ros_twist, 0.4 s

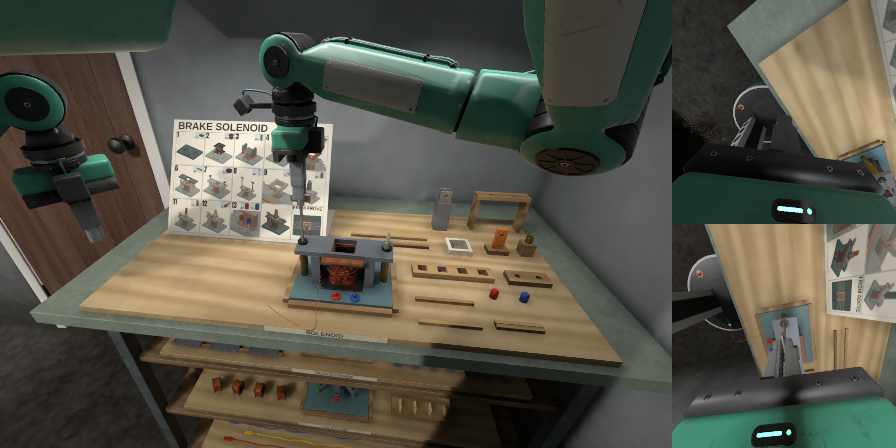R 441 -143 220, 1 0 -100, 99 -16 1, 4. L 377 194 177, 1 -1 -100, 64 -77 1, 0. Base. Camera -66 -195 448, 86 -2 -50, -3 -100 0

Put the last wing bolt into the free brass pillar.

right_twist: {linear: {x: 0.001, y: -0.002, z: -0.124}, angular: {x: 0.00, y: 0.00, z: 0.00}}
right_gripper: {position: 0.000}
left_twist: {linear: {x: 0.000, y: 0.000, z: 0.000}, angular: {x: 0.00, y: 0.00, z: 0.00}}
left_gripper: {position: 0.000}
cmd_vel: {linear: {x: 0.000, y: 0.000}, angular: {z: 0.000}}
